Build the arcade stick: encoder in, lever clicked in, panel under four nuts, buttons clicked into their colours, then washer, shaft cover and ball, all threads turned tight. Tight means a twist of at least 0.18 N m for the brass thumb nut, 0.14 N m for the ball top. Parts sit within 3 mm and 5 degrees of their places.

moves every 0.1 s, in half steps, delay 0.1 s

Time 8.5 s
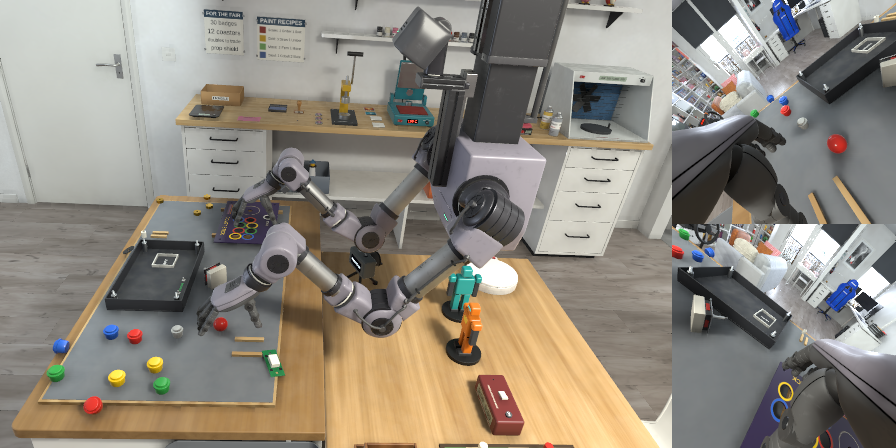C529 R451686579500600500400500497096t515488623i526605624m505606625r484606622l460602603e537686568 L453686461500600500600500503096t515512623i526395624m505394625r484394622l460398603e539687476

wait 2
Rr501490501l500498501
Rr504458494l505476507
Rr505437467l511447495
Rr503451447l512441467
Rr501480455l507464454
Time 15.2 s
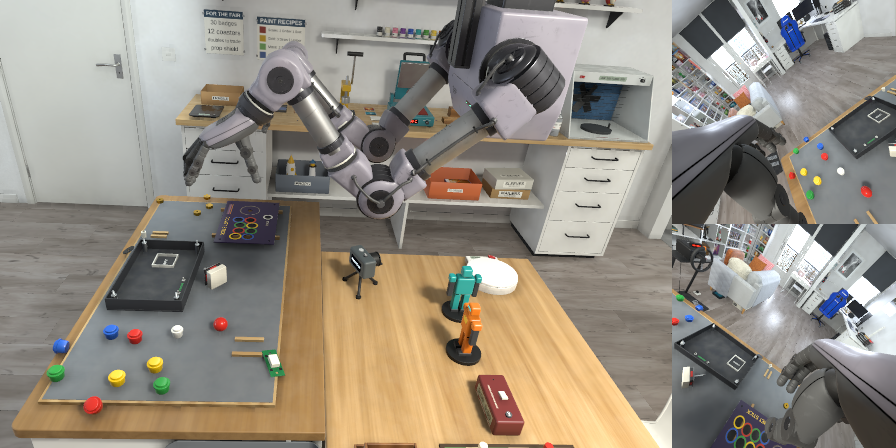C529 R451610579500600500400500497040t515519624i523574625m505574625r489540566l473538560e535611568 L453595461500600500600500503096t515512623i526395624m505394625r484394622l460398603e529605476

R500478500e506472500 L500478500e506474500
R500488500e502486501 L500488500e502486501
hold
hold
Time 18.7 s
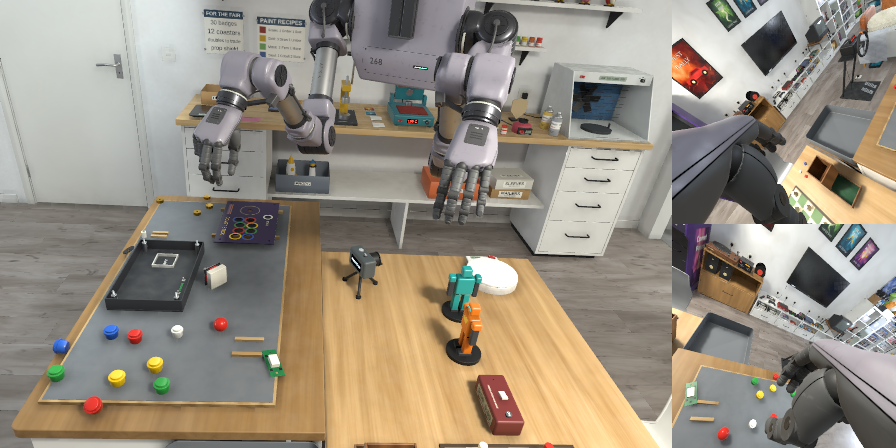C529 R451607481500600500467500406040t515519624i523574625m505574625r489540566l473538560e492608556 L562592441500600500533500594096t515512623i526395624m505394625r484394622l460398603e575601517

B501459576
B501461574
B501461573
B501464568
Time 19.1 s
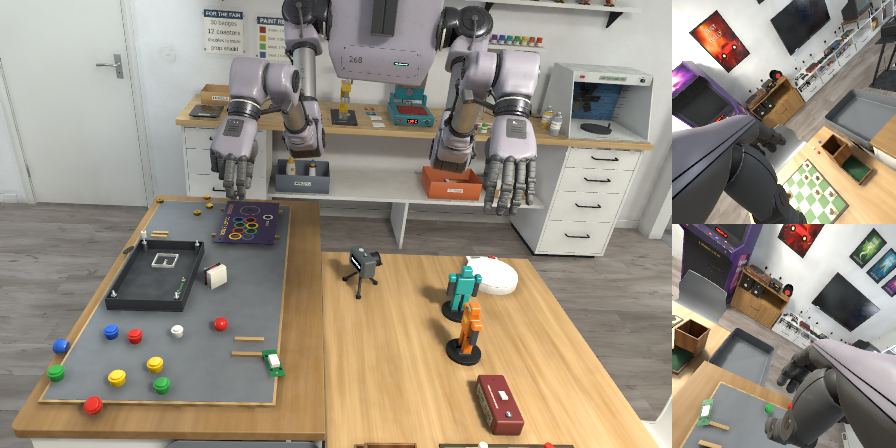C529 R463607467500600500489500401040t515519624i523574625m505574625r489540566l473538560e487608549 L581592452500600500511500599096t515512623i526395624m505394625r484394622l460398603e577601530

B501466564
B501467561
B501470557
B500473552
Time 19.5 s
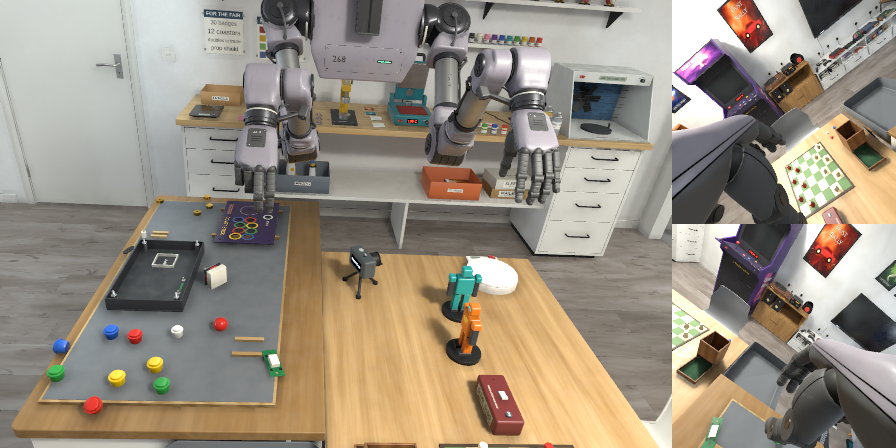C529 R476607457500600500507500400040t515519624i523574625m505574625r489540566l473538560e484608542 L594592464500600500493500600096t515512623i526395624m505394625r484394622l460398603e576601540

B500476545
B500478541
B500481536
B500485529
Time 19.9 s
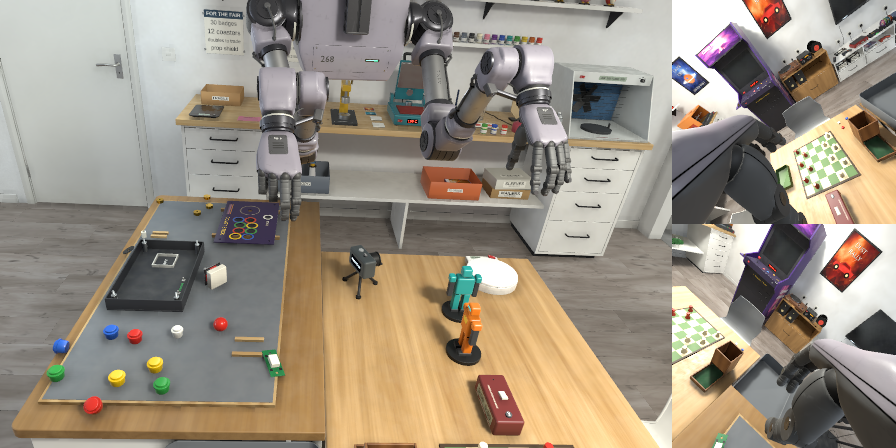C529 R486607451500600500520500402040t515519624i523574625m505574625r489540566l473538560e483608537 L602592474500600500480500598096t515512623i526395624m505394625r484394622l460398603e574601546

B500488522
B500491517
B500494511
B500497505
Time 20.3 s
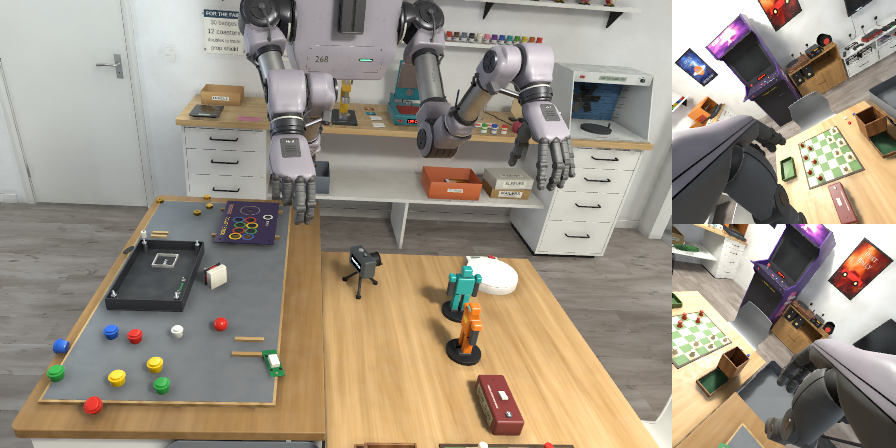C529 R490607449500600500525500403040t515519624i523574625m505574625r489540566l473538560e482608535 L605592478500600500475500597096t515512623i526395624m505394625r484394622l460398603e573601549

hold
hold
hold
R497520501
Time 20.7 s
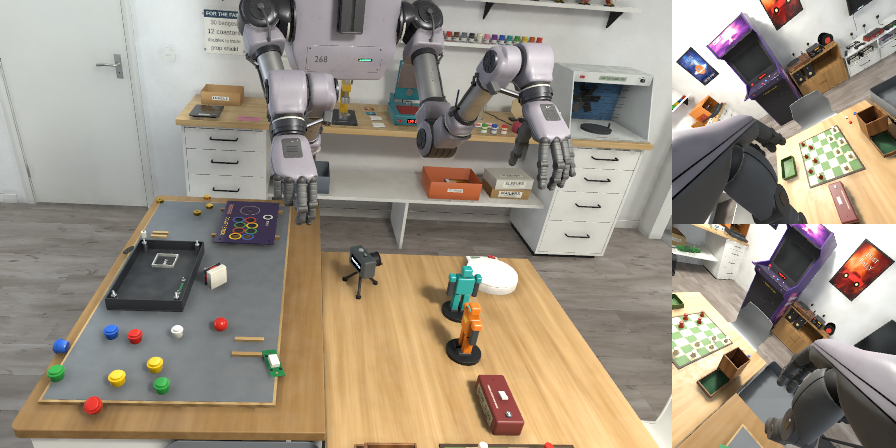C529 R490607449500600500525500403040t515519624i523574625m505574625r489540566l473538560e482608535 L605592478500600500475500597096t515512623i526395624m505394625r484394622l460398603e573601549

R493544502501498503500
R490572505501496504500
R486588504500496506500
R485600506500496506500
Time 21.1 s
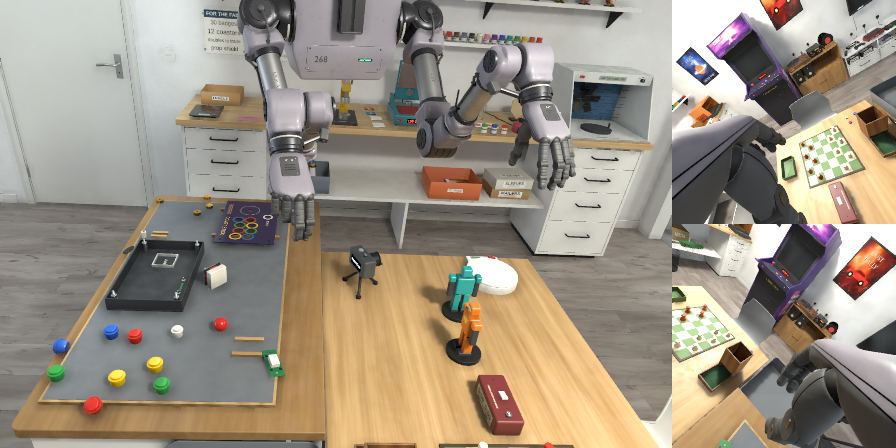C529 R489618450498600500527501404040t515519624i523574625m505574625r489540566l473538560e480611539 L605591478500600500475500597096t515512623i526395624m505394625r484394622l460398603e573601549

R485604506500496506500
R485602506500496506500
R485602506499496508500
R485600506500496506500
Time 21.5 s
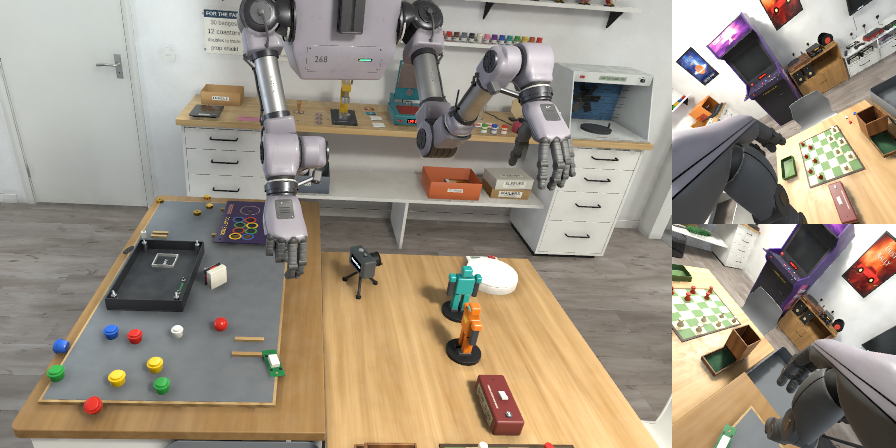C529 R485640451493600501530503405040t515519624i523574625m505574625r489540566l473538560e475617547 L605592478500600500475500597096t515512623i526395624m505394625r484394622l460398603e573601549

R485604506502496507500
R484602505500496506500
R486598504500496506500
R485602506500496506500
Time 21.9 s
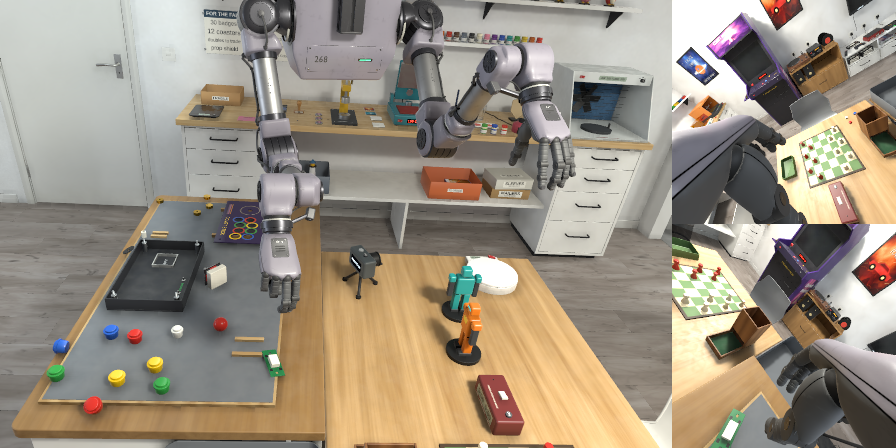C529 R482662452487599501533505406040t515519624i523574625m505574625r489540566l473538560e470620553 L605591478500600500475500597096t515512623i526395624m505394625r484394622l460398603e573601549

R485600506500496506500
R485602506500496506500
R485596506500496506500
R488574504498496506500
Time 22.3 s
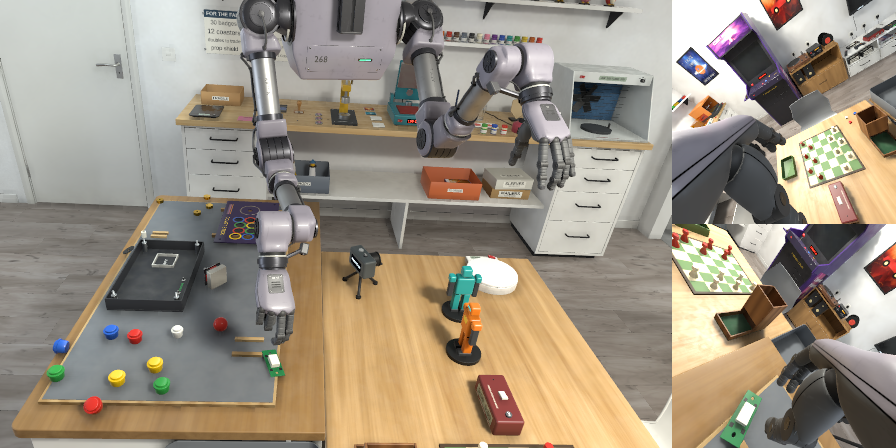C529 R478687453482598502536508407040t515519624i523574625m505574625r489540566l473538560e467621552 L605592478500600500475500597096t515512623i526395624m505394625r484394622l460398603e573601549

R493550502499498504500
R497526501
R500510500
hold
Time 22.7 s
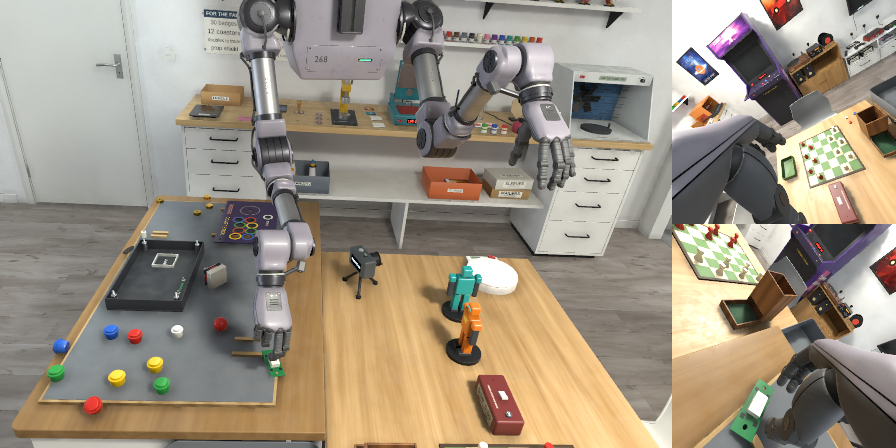C529 R477694454480598501536509407040t515519624i523574625m505574625r489540566l473538560e467620551 L605592478500600500475500597096t515512623i526395624m505394625r484394622l460398603e573601549

hold
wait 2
R506510502
R511522504
R511534506
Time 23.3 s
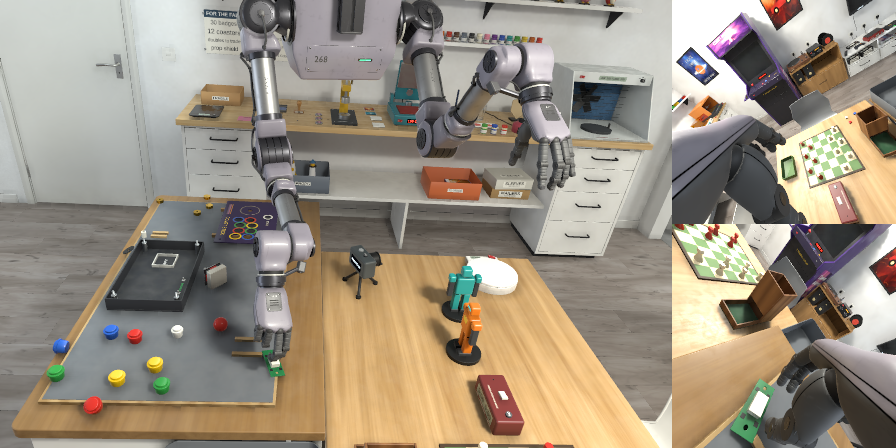C529 R477696454480598501536509407040t515519624i523574625m505574625r489540566l473538560e468620550 L605592478500600500475500597096t515512623i526395624m505394625r484394622l460398603e573601549

R507540504
R501536503
R497528501
hold
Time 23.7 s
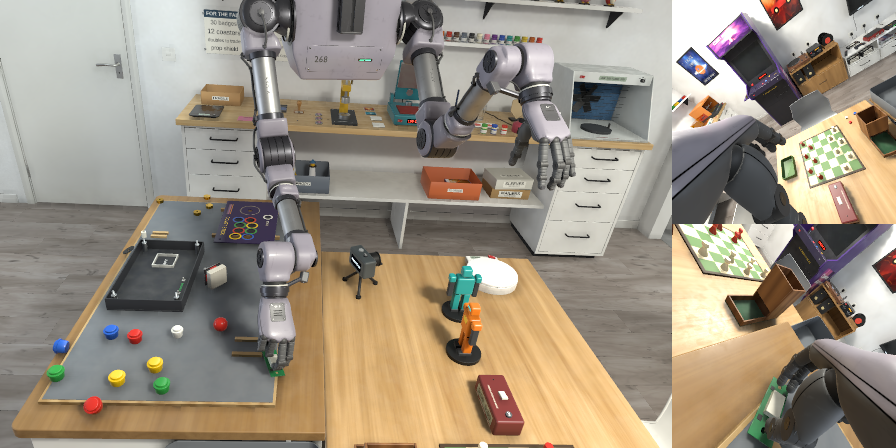C529 R479704455480598501536509407040t515519624i523574625m505574625r489540566l473538560e469618547 L605592478500600500475500597096t515512623i526395624m505394625r484394622l460398603e573601549

R498504499
hold
hold
Rt500502500i500498500m500499500
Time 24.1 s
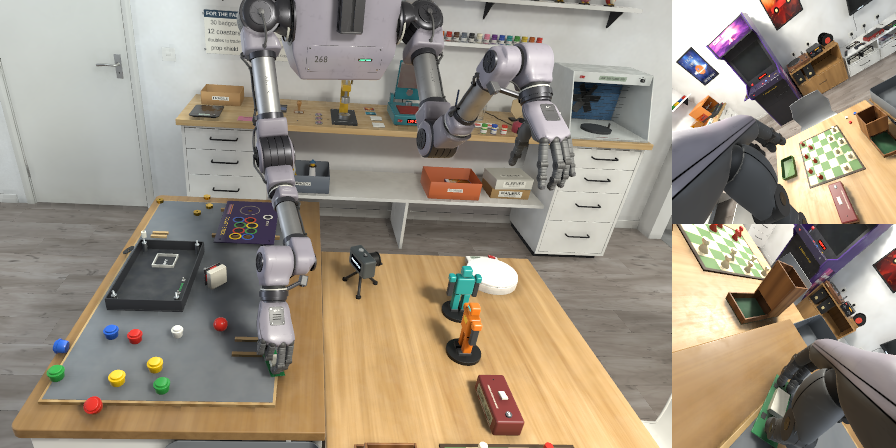C529 R478705455480598501536508407040t515519624i523574625m505574625r489540566l473538560e469618546 L605592478500600500475500597096t515512623i526395624m505394625r484394622l460398603e573601549

Rt500505500i500495500m500495500
hold
Rt500504500i500495500m500495500
Rt500504500i500495500m500495500
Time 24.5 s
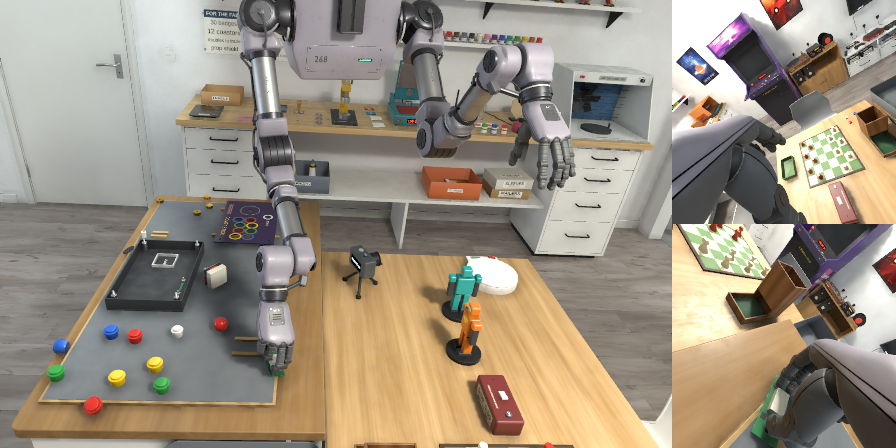C529 R478705455480598501536508407031t515524624i523570625m505570625r489540566l473538560e469618546 L605592478500600500475500597096t515512623i526395624m505394625r484394622l460398603e573601549

Ri500495500
Rt500501500i500499500m500499500
Rt500507498i500497499m500498499r500500499l500500499
Rt501514497i500494498m500495498r500500497l500500497
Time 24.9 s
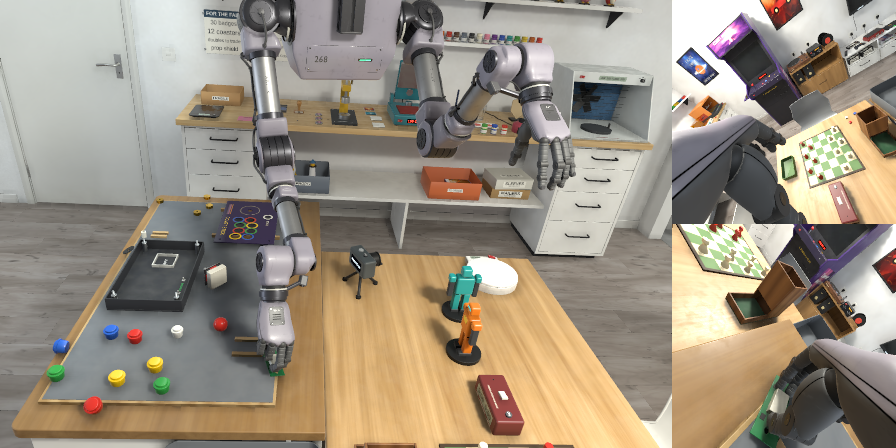C529 R478705455480598501536508407028t515525625i522567626m505567625r489540566l473538560e469618546 L605591478500600500475500597096t515512623i526395624m505394625r484394622l460398603e573601549

Rt501517495i499492497m500493497
R502496501r500500497l500500497
R504482499t502516496i499491498m500492497r500500497
R504464501m500491497l500500498
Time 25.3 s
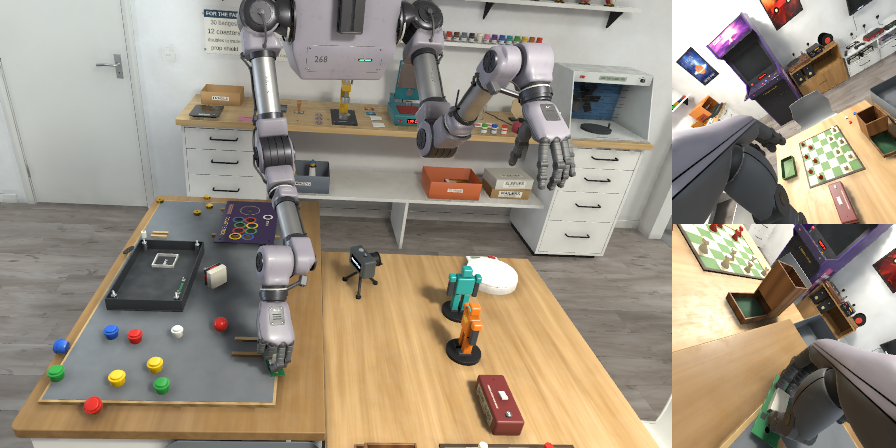C529 R479704455480598501536508407025t515527624i522567625m505567625r489540562l473538556e469618548 L605592478500600500475500597096t515512623i526395624m505394625r484394622l460398603e573601549

R492448516501506498500r500500497l500500498
R475444536501514498500
R456452555501520496500m500492498r500501497l500501498
R445466562501524496500
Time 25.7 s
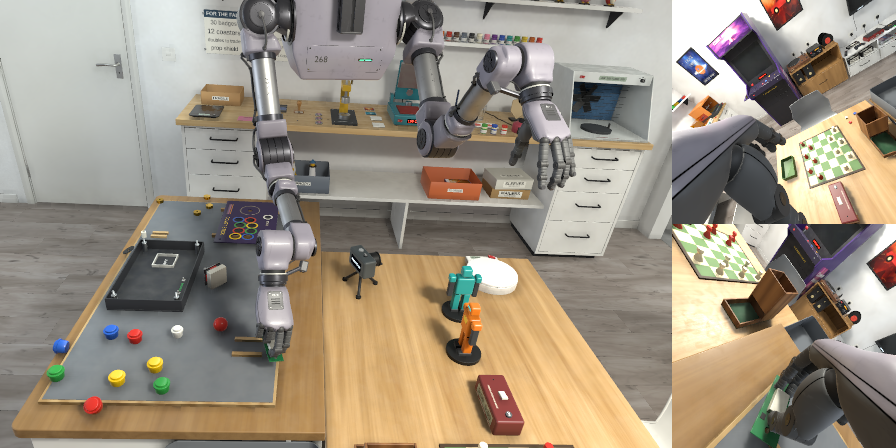C529 R475693460482598502530508405025t515526624i522566625m505566625r489540559l473538554e465623560 L605591478500600500475500597096t515512623i526395624m505394625r484394622l460398603e573601549

R450480553501522496500
R466488539501516498500m500492497r500501499l500501498
R483494518
R494498504500502500500
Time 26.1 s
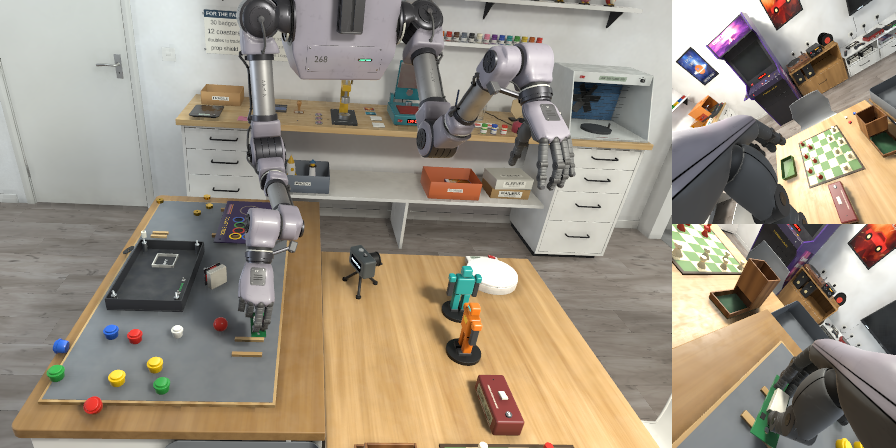C529 R467689470485599505518508402025t515526624i522566625m505566625r488541557l473539552e461625569 L605592478500600500475500597096t515512623i526395624m505394625r484394622l460398603e573601549

hold
R500500500
hold
B496495505
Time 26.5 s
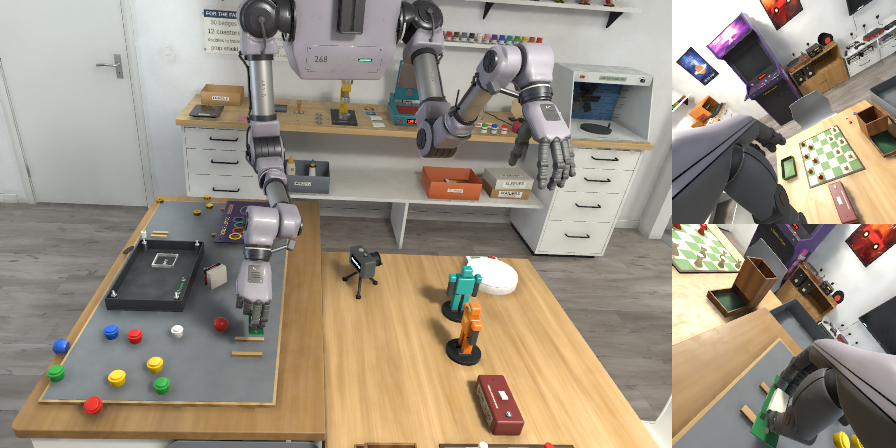C529 R466689470485599505517508402025t515526624i522566625m505566625r488542556l472539551e460625570 L605592478500600500475500597096t515512623i526395624m505394625r484394622l460398603e573601549

B488487514
B479478523
B471470531
B465462539
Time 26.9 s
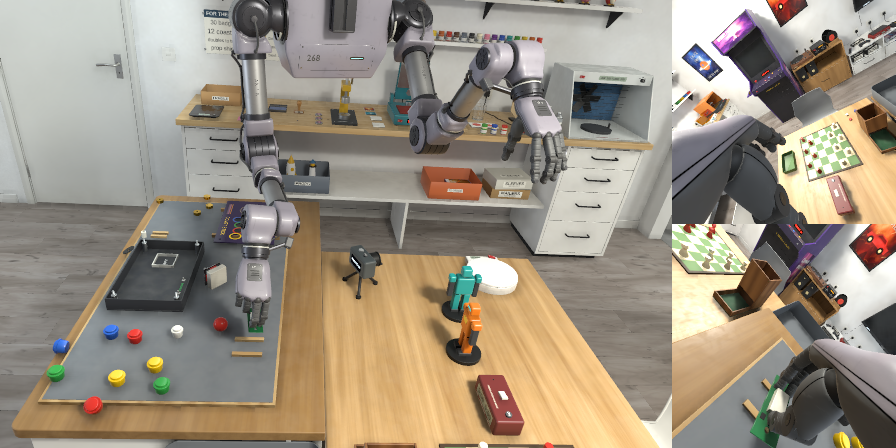C529 R465689473484599504523508403025t515526624i522566625m505566625r488542556l472539551e452625573 L602591490500600500469500595096t515512623i526395624m505394625r484394622l460398603e566601559

B461457545
B459454547
B457452549
B458454548
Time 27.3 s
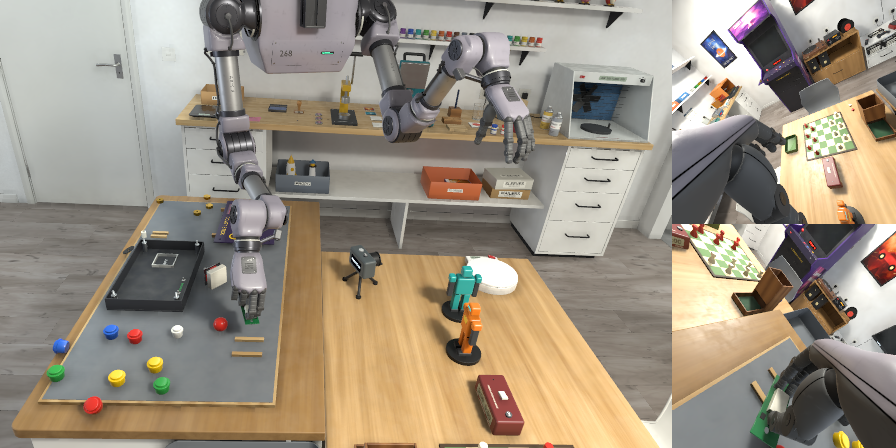C529 R459689481484599502536508407025t515526624i522566625m505566625r488542556l472539551e433625577 L593592516500600500456500590096t515512623i526395624m505394625r484394622l460398603e548601580

B460456546
B463460542
B469467535
B476474527
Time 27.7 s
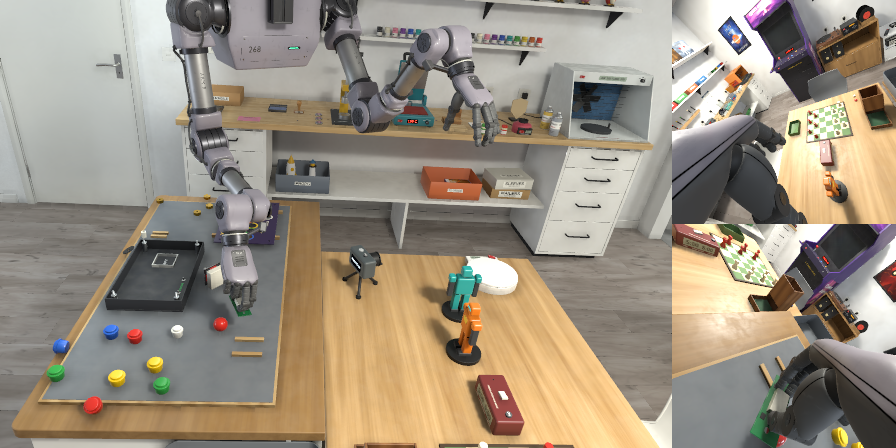C529 R454689486483599500547508412025t515526624i522566625m505566625r488542556l472539551e419625579 L583592537500600500446500584096t515512623i526395624m505394625r484394622l460398603e533601593

B484482519
B493492509
hold
hold
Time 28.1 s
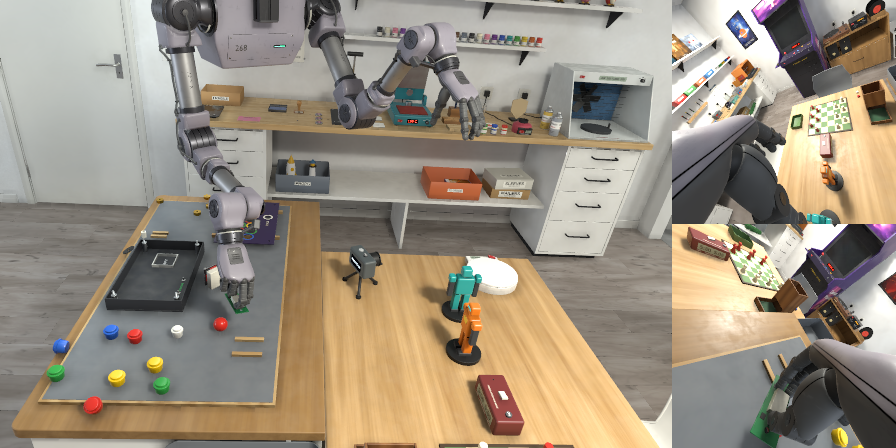C529 R452689488484599499551508414025t515526624i522566625m505566625r488542556l472539551e411625579 L579592545500600500441500581096t515512623i526395624m505394625r484394622l460398603e524601600

hold
hold
hold
R483496513501506498500
R461490529499512496500
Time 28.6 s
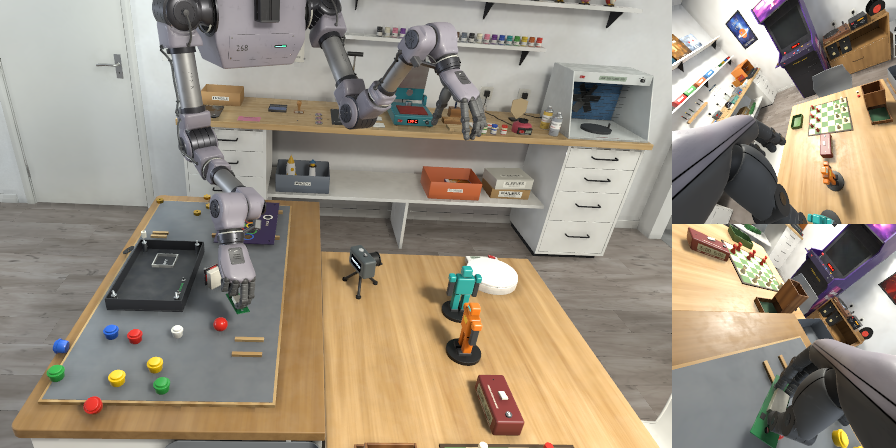C529 R453689488484599499551508414025t515526624i522566625m505566625r488542556l472539551e411625579 L579592545500600500442500581096t515512623i526395624m505394625r484394622l460398603e524601600

R435486548498520493500
R419482557498526493500
R411482563499528491500
R412484561499528491500
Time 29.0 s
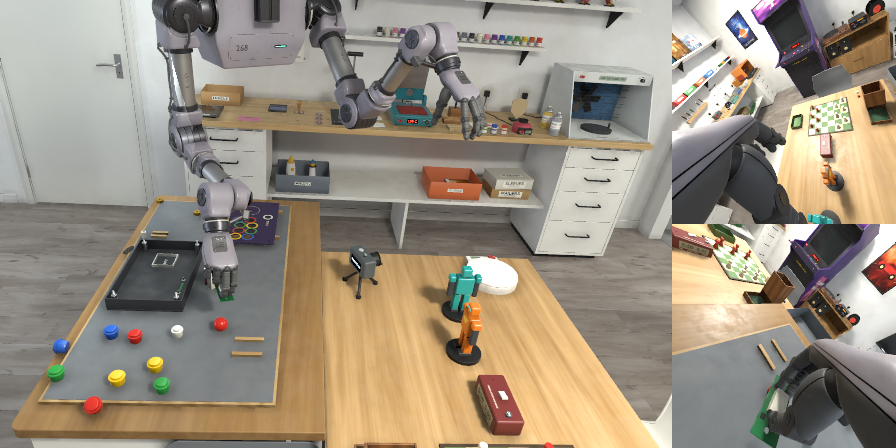C529 R440686497488599500539505408025t515526624i522566625m505566625r488542556l472539551e400626590 L579591545500600500442500581096t515512623i526395624m505394625r484394622l460398603e524601600

R411490565499528491500
R411500565499528491500
R416516560498528493500
R422530556498526493500
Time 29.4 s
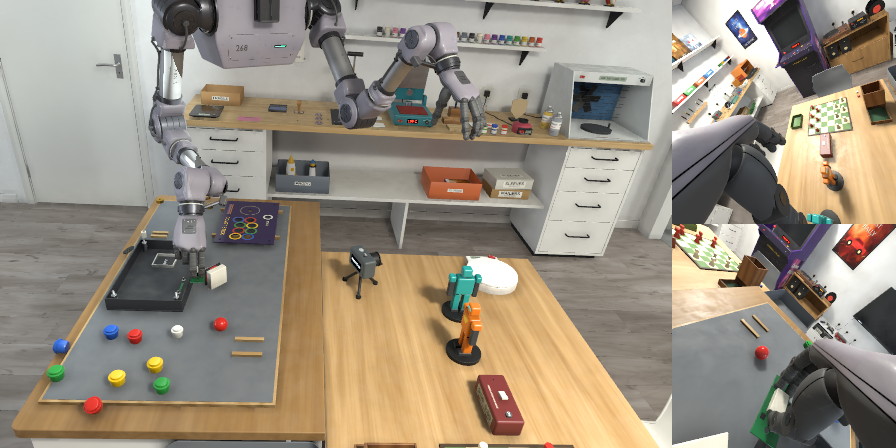C529 R419684512497600501516501401025t515526624i522566625m505566625r488542556l472539551e377620608 L579592545500600500442500581096t515512623i526395624m505394625r484394622l460398603e524601600

R443538544499518496500
R469538523499510497500
R489524507
R495510503500502500500
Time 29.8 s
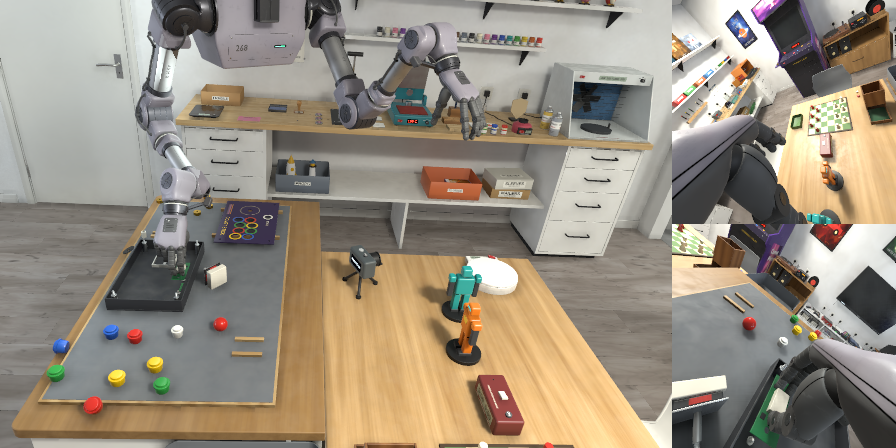C529 R409692520500600500504500400025t515526624i522566625m505566625r488542556l472539551e371616612 L579591545500600500442500581096t515512623i526395624m505394625r484394622l460398603e524601600

hold
hold
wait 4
R502500501
hold
